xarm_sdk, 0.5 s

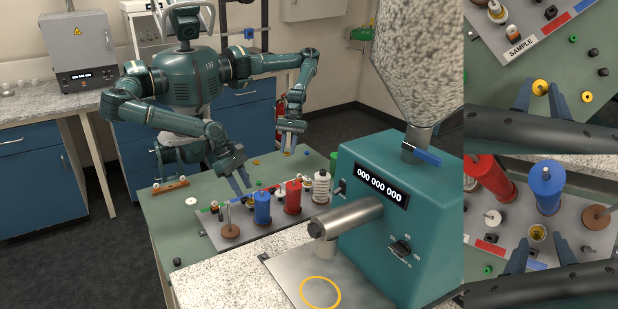R 550 -12 93, 44 25 -86, 50 -86 1, 42. L 392 253 83, 33 -37 -87, -75 -66 0, 28. Base. Camera 1327 -368 709, -80 33 -50, 41 91 -5
right.set_servo_cartesian([550.5, -12.2, 92.7, 179.6, -30.2, 30.5])
right.set_gripper_position(322)
left.set_servo_cartesian([392.3, 253.3, 82.6, -180.0, -29.7, -48.9])
left.set_gripper_position(216)
base.move(0.0, 0.0, 0.0)

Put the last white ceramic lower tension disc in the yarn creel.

right.set_servo_cartesian([465.8, -104.9, 87.4, 179.8, -29.9, 30.5])
left.set_servo_cartesian([494.3, 172.5, 111.7, -180.0, -30.2, -37.4])
left.set_gripper_position(0)
base.move(-0.2, 0.0, 0.0)
